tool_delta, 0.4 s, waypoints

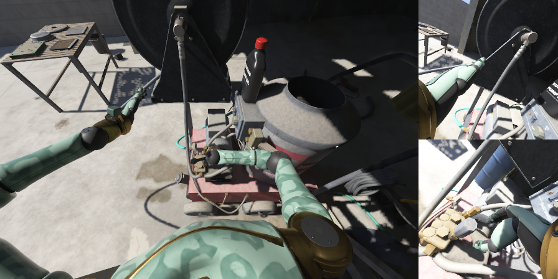R 13 621 337, 0 100 1, 10 -1 99, 43, tips 12 12 104, 17 67 105, 4 68 106. L -176 319 362, 82 34 46, 49 0 -87, 24, tips 47 -87 62, 22 -120 81, 3 -129 86. Head -14 54. Camera 1252, 0 82 58, 100 0 0

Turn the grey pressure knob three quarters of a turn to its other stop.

R522486502500499540499t500500500i500500500m500500500 L500500500500500500500t501500500i500500500m500501501
